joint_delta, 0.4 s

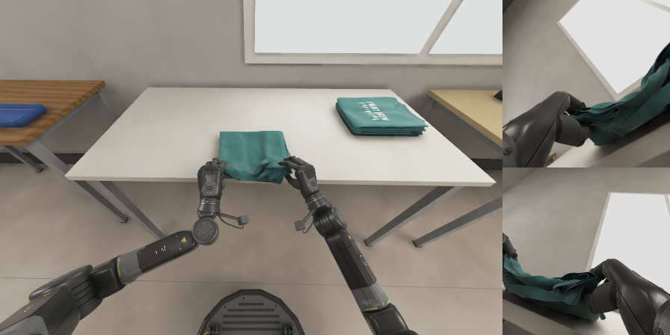R joints 6 18 -14 105 -30 12 63, 531 -110 860, 77 56 -31, 38 -1 93, 2, tips 16 41 123, 22 58 126, 4 57 125, -13 53 122, -27 54 109. L joints 31 33 -64 110 -69 -64 97, 535 104 858, 93 -2 -38, -38 0 -93, 2, tips 20 -37 124, 27 -55 126, 4 -54 126, -13 -47 122, -28 -49 109. Torso joints 224. Base. Head 0 42. Camera 128 0 1309, 67 0 -75, 0 -100 0

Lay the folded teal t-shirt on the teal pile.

R505509493504503488507498t503528486i498481492m500491496r500498499l500501500 L503500503507516501487498t500467484i492520491m501512494r500500500l500500500 B500500500
